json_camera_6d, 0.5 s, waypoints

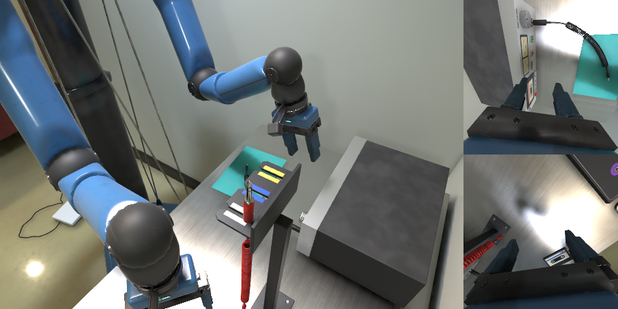R -92 264 491, 7 76 65, -96 24 -17, 94. L 175 -7 712, 32 76 57, -68 -23 70, 52. Camera 653, -2 -74 -67
{"right": {"position": [-0.092, 0.264, 0.491], "rotation": [0.284, 0.605, -0.744, -0.956, 0.237, -0.172], "gripper": 0.094}, "left": {"position": [0.175, -0.007, 0.712], "rotation": [-0.656, 0.611, -0.443, -0.682, -0.228, 0.695], "gripper": 0.052}}

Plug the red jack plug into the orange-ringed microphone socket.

{"right": {"position": [-0.105, 0.272, 0.481], "rotation": [0.247, 0.613, -0.751, -0.966, 0.213, -0.144], "gripper": 0.094}, "left": {"position": [0.150, -0.023, 0.643], "rotation": [-0.761, 0.626, -0.173, -0.386, -0.222, 0.895], "gripper": 0.052}}
